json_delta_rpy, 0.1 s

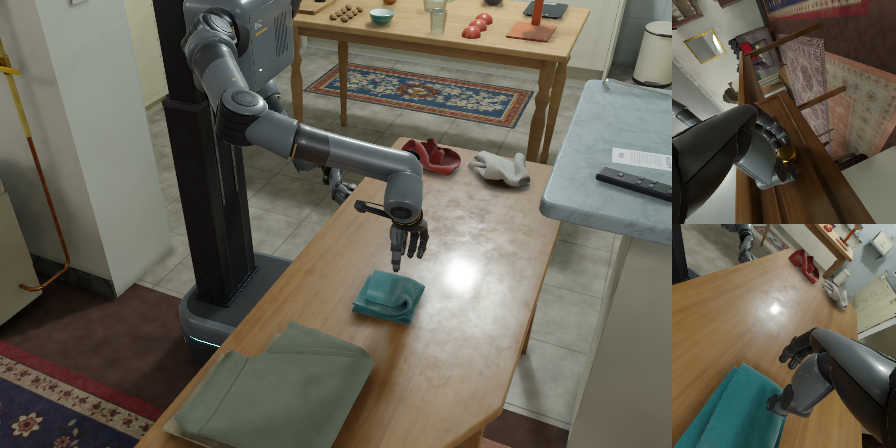R 590 -333 795, -1 -15 -99, 1 99 -15, 53, tips 16 12 124, 27 82 124, 6 82 124, -16 82 121. L 341 91 633, 95 -5 -30, 5 100 -1, 29, tips 17 -23 123, 26 -69 125, 6 -69 125, -15 -69 121. Base. Camera 884 -1415 1657, -32 76 -57, 93 38 -1

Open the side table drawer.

{"left": {"grip": 0.23, "thumb": {"thumb_x": 0.0, "thumb_y": -1.4, "thumb_z": 0.0}, "index": {"index_x": -0.2, "index_y": 2.1, "index_z": 0.0}, "middle": {"middle_x": 0.0, "middle_y": 1.7, "middle_z": 0.0}, "ring": {"ring_x": 0.1, "ring_y": 1.7, "ring_z": 0.0}}}
